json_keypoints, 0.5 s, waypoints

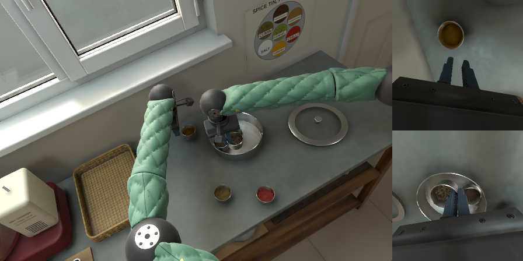R 869 202 919, -2 -10 -99, 27 96 -10, 4. L 1030 344 908, 9 -3 -100, -95 31 -10, 20. Camera 304 422 1744, 63 -13 -77, -42 -89 -19
{"right": {"points": [871.4, 214.3, 1037.9, 865.3, 190.6, 919.8, 871.8, 213.9, 917.3]}, "left": {"points": [1018.9, 348.3, 1027.3, 1011.0, 350.6, 905.9, 1048.9, 338.2, 909.8]}}

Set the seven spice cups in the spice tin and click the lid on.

{"right": {"points": [871.4, 215.0, 1024.1, 865.8, 193.1, 905.8, 871.2, 212.6, 903.7]}, "left": {"points": [1018.8, 348.5, 1027.3, 1010.9, 350.9, 905.9, 1048.8, 338.4, 909.8]}}
